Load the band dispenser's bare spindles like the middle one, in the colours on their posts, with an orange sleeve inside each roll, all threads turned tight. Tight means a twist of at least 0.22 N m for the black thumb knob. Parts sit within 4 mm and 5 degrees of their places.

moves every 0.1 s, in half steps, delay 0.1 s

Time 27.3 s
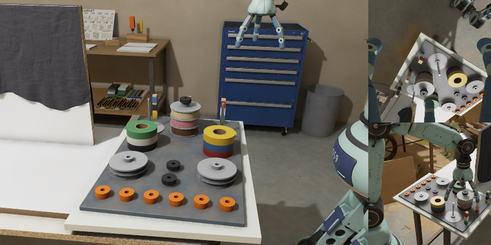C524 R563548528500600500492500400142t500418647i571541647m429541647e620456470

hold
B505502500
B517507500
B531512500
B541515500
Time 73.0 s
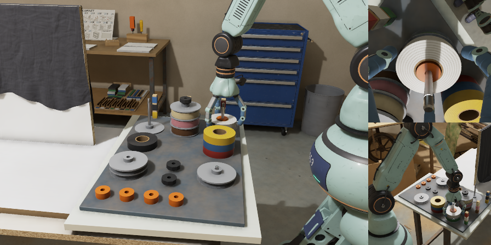C524 R533608502500600500519500402103t500440647i552530647m449530647e571472476

R500472500t500508500i495497500m505497500
R500446500t500513500i490494500m510494500
R501424496t500511500i490494500m510494500
R495422474t500507500i490494500m510494500
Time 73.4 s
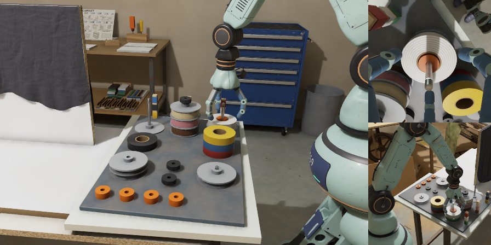C524 R533597502500600500519500402084t500451647i544525647m456525647e578466472

R491436448t500503500i490494500m510494500
R486462414t500507500i490494500m510494500
R484486389t500511500i489494500m511494500
R483504377t500512500i489494500m511494500
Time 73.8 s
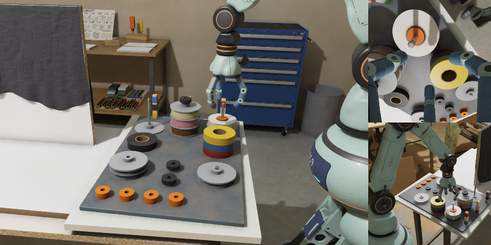C524 R530588485500600501519501402061t500459647i533519647m467519647e584461462

R481512376t500512500i490495500m510495500
R481516376t500511500i495497500m505497500
R481518376t500505500i497498500m503498500
R480520374i497498499m502498499
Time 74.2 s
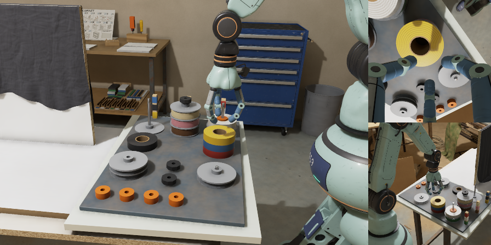C524 R525591455500600501519501402039t500472647i524514647m476514647e582462454

R482526379t500505498i492495497m508495497
R485542400t500502500i499500500m501500500
R488554426
R493548460
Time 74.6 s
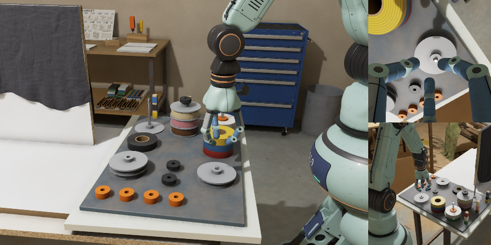C524 R523599437500600501519501402033t500474646i521512646m479512646e573466446

R499536484
R501518496i501500500
hold
hold
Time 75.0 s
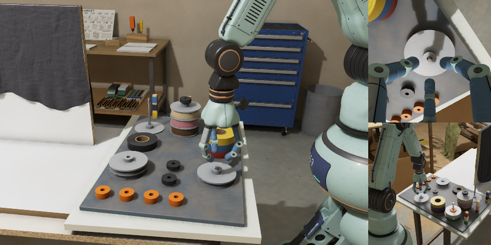C524 R522604434500600500519500402036t500474647i523513647m478513646e569469444

hold
R501510502
R501522502
R499536503
R498544501t500505500i496498500m504497500
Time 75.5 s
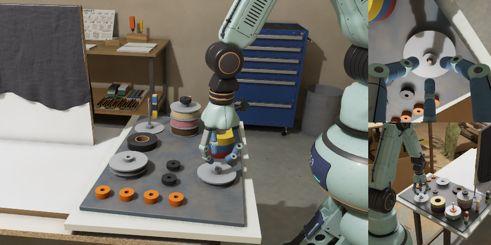C524 R522607435500600500519500402036t500474647i523513647m478513646e566471444

R500538500
R500524500t500506500i496498500m504497500
R501512502t500505500i496497500m504498500
Rt500505500i496497500m504498500
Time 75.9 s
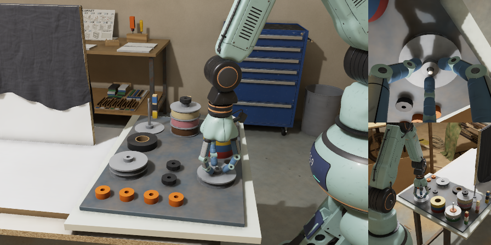C524 R522614435500600500519500402027t500479647i519511647m481511647e562474443

R500500500t500505500i498499500m502499500
Rt500502499i497498499m503498499
R500500500t500506497i491495496m508495496
R500490500t500510495i486492493m513492493
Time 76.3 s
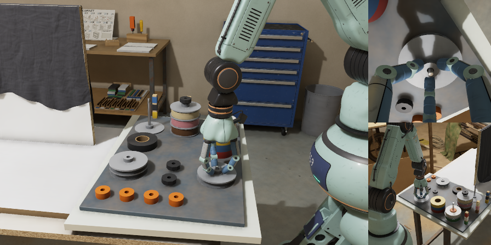C524 R522614435500600500519500402023t500482647i518510647m483510647e562474443

R500472500t500511494i485492492m514492492
R501446504
R503424514t500510495m513493493
R505420547i487492493
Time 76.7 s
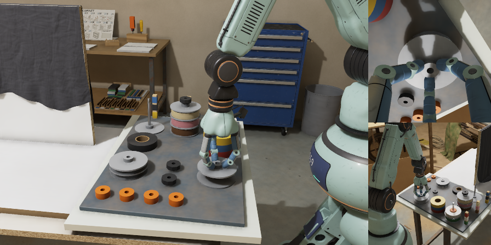C524 R522606435500600500519500402021t500482646i517510646m483509646e570468445

R510430579
R514446603
R518464616
R520474622
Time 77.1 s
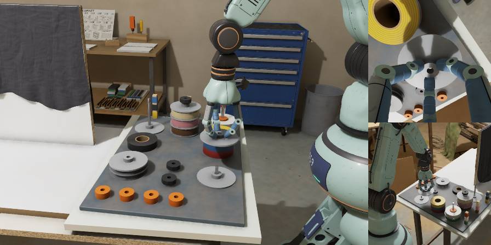C524 R525592453500600499519499402021t500482646i517510646m484509646e581462454

R518476623
R517476623
R517478623
R517480619
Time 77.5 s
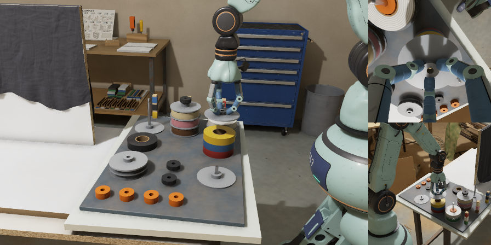C524 R529586480500600499519499402021t500482646i517510646m484509646e586460461

R516482609
R513494587
R507508559
R504518530
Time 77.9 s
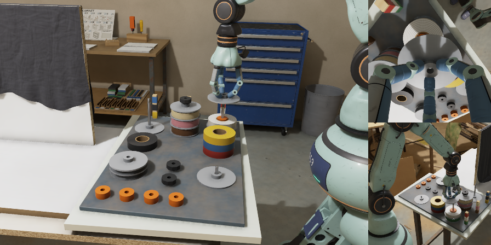C524 R532584500500600499519499402021t500482646i517510646m484509646e585462468

R501522510
R500514500
hold
hold
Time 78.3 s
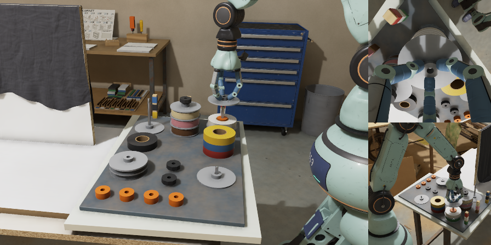C524 R533587503500600500519500402021t500482646i517510646m484509646e584463469

hold
R500504500
R500506500
R500508500
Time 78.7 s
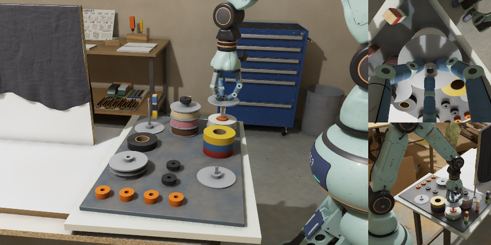C524 R533588503500600500519500402021t500482646i517510646m484509646e583463469

R501510502
R500510500
R500510500
R500508500i486491492m513493494
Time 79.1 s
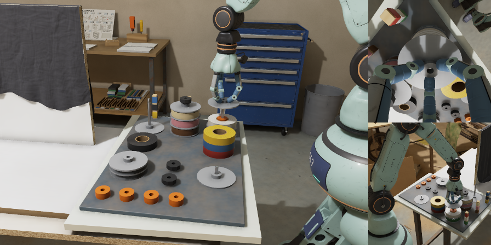C524 R533590503500600500519500402021t500482646i517510646m484509646e582464470

R500508500
R500510500
R500510500
R500510500
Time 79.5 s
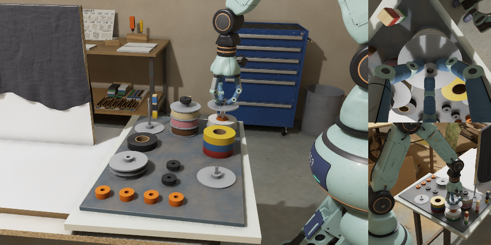C524 R533592503500600500519500402021t500482646i517510646m483509646e581464471

R502510499
R500508500
R500502500
hold
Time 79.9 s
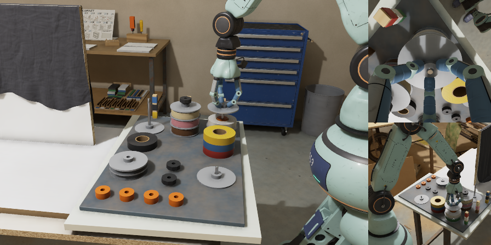C524 R533594503500600500519500402021t500482646i517510646m483509646e580465471

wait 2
R500508500
R500516500
R500530500
R500538500
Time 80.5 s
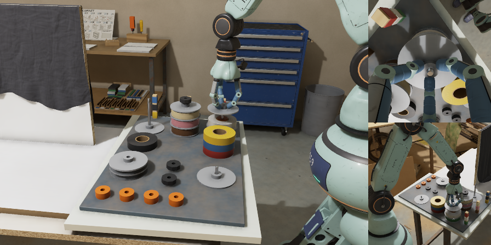C524 R533597503500600500519500402021t500482646i517510646m483509646e578466473

R500532500
R500522500t500507497i489494494m510495495
R500512500t500502499i496498498m504498498
Rt500499500i501500500m499501500
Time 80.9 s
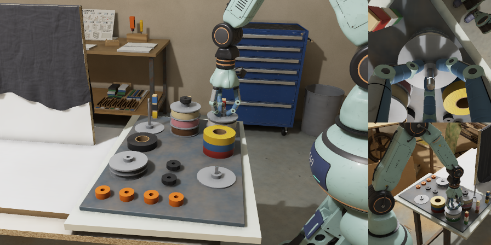C524 R533602503500600500519500402021t500482646i517510646m483510646e574469475

Rt500497500i503501500m497502500
R500500500t500495500i504502500m496502500
Rt500493500i505503500m495503500
hold
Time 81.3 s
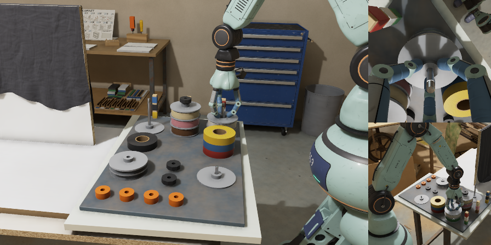C524 R533603503500600500519500402031t500477646i521512646m479512646e574469475

Rt500497500i502501500
R500498500t500496500i503502500m496502500
R500486500
R500470500
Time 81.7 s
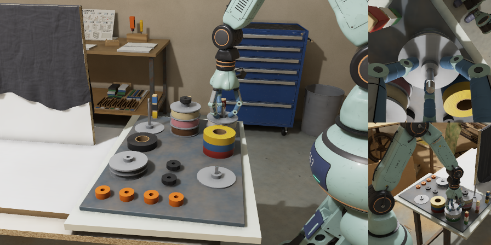C524 R533602503500600500519500402040t500471646i524514646m475514646e575468474

R500444500
R498422494
R491426473500502500500
R480446448500504500500
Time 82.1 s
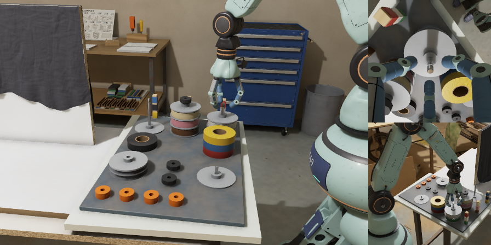C524 R532589502500600500519500402043t500470646i525514647m474515646e583462468

R467476416499506498500
R458504394499508498500
R456522382500510500500
R456530382498510501500
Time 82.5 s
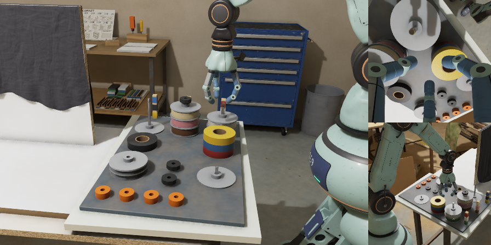C524 R525586483500600501514501401043t500470646i525514647m474515646e582462461

R456532382498510501500
R452532379498510501500
R454532378498510501500
R454534378498510501500
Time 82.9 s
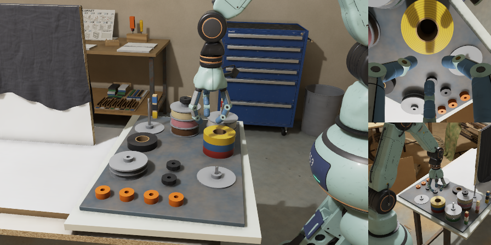C524 R515592457500600501507501400043t500470646i525515647m474515646e573466452

R455534380498510501500
R455534380498512501500
R452534379498512501500
R454532383499510503500
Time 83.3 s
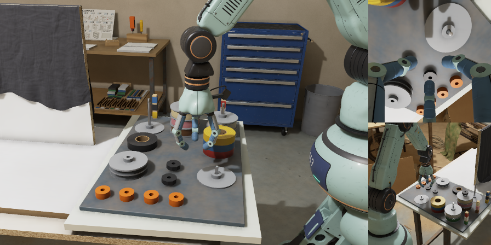C524 R505599431501600501498501400043t500470646i525515647m474515646e562474441

R459532393499508503500
R468530412498506501500
R478528442498504501500
R487524468498504501500
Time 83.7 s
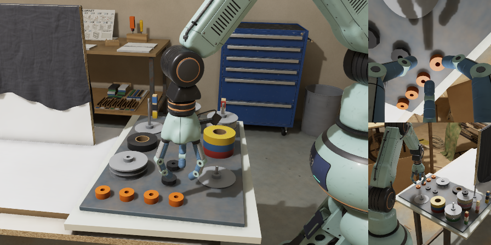C524 R497605410501600501493501400043t500470646i525515647m474515646e555483431

R494514487
R497506497
hold
hold
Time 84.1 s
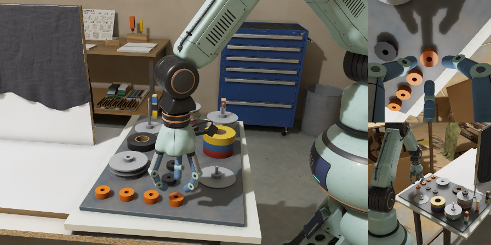C524 R496608407500600500492500400043t500470646i525515647m474515646e554485430

R501510502
R501520502
R501534502
R499542503t500505500i496498500m504498500
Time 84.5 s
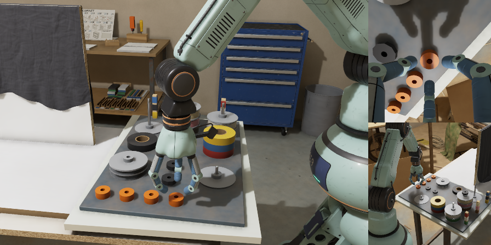C524 R496612408500600500492500400043t500470646i525515647m474515646e552487430

R501538502
R500526500i496498500m504498500
R500512500t500504500i496498500m504498500
R500504500t500504500i496498500m504498500
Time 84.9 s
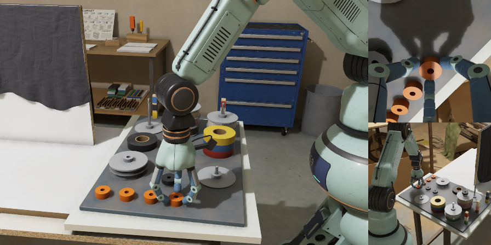C524 R496618408500600500492500400034t500475646i522513647m478513646e550490429

Rt500504500i496497500m504498500
Rt500502499i497498499m503498499
R500498500t500505497i492495496m508495496
R500488500t500509495i487492493m513493493
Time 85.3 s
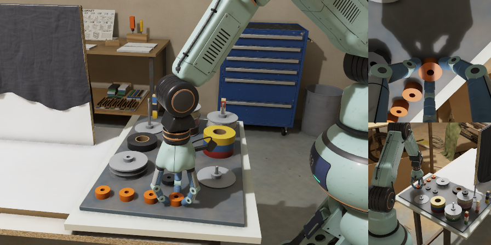C524 R496618408500600500492500400030t500477646i520511647m480511647e550490429

R498472507t500510496i486492493m514493493
R493456534500502500500
R484448565500506500500m512494495
R475448593500508500500
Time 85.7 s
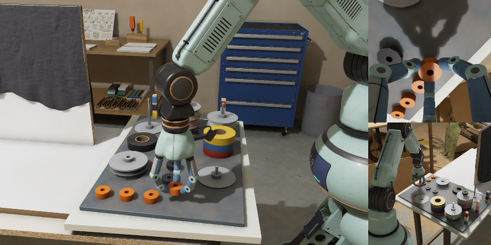C524 R494609415500600500490500401028t500478646i520511646m480511646e553485434

R470454610500510500500
R469456620500510500500
R469456620500510500500
R469454620502510499500
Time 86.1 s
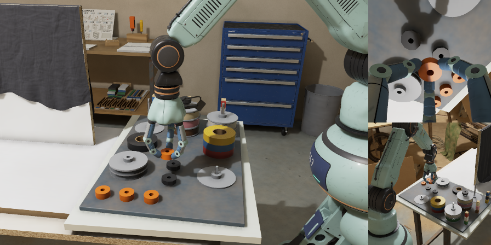C524 R488599440500600499482499402028t500478646i519511646m480511646e554481447

R470454618502510499500
R469454620502510499500
R469456620500510500500
R470458618500510500500
